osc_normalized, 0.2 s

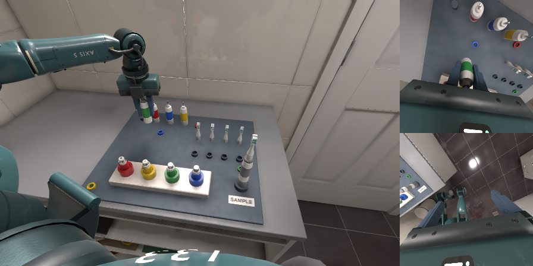R 395 -271 341, 0 0 -100, 0 -100 0, 110. L 448 428 136, 1 0 -100, 51 -86 0, 26. Base. Head 29 42. Camera 102 40 485, 65 36 -67, 48 -88 0

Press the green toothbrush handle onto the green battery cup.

[0.000, 0.000, 0.000, 0.000, 0.000, 0.000, -1.00, -0.152, -0.231, 0.066, 0.000, 0.000, 0.000, 0.97, 0.000, 0.000, 0.000, 0.000, 0.000]
